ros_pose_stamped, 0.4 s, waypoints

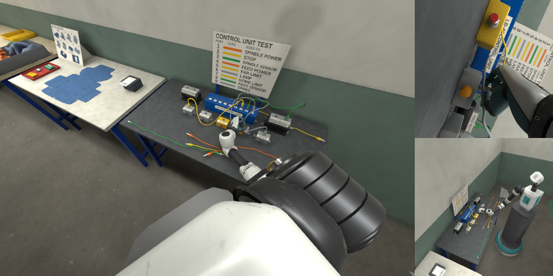R 401 -557 60, -23 -93 -30, 96 -26 7, 0, tips 12 36 105, 18 59 108, 6 45 63, -10 44 56, -22 42 51. Base. Head -33 55. Camera 50 -42 730, 48 -31 -82, -54 -84 0
pose: {position: {x: 0.4014, y: -0.5569, z: 0.0599}, orientation: {x: 0.653, y: 0.472, z: -0.452, w: 0.383}}
gripper: {position: 0.0005}
thumb: {thumb_x: 0.0117, thumb_y: 0.0362, thumb_z: 0.1047}
index: {index_x: 0.0183, index_y: 0.0587, index_z: 0.1076}
middle: {middle_x: 0.0065, middle_y: 0.0447, middle_z: 0.0629}
ring: {ring_x: -0.0097, ring_y: 0.0437, ring_z: 0.0558}
little: {little_x: -0.0216, little_y: 0.0421, little_z: 0.0507}
base: {forward: 0.0000, left: 0.0000, turn_left: 0.000}
head: {pan: -0.576, tilt: 0.959}

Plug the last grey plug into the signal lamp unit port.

pose: {position: {x: 0.3996, y: -0.5563, z: 0.0606}, orientation: {x: 0.644, y: 0.482, z: -0.464, w: 0.371}}
gripper: {position: 0.0000}
thumb: {thumb_x: 0.0210, thumb_y: 0.0583, thumb_z: 0.0909}
index: {index_x: 0.0239, index_y: 0.0363, index_z: 0.0922}
middle: {middle_x: 0.0065, middle_y: 0.0447, middle_z: 0.0630}
ring: {ring_x: -0.0106, ring_y: 0.0434, ring_z: 0.0555}
little: {little_x: -0.0212, little_y: 0.0421, little_z: 0.0508}
base: {forward: 0.0001, left: 0.0003, turn_left: 0.000}
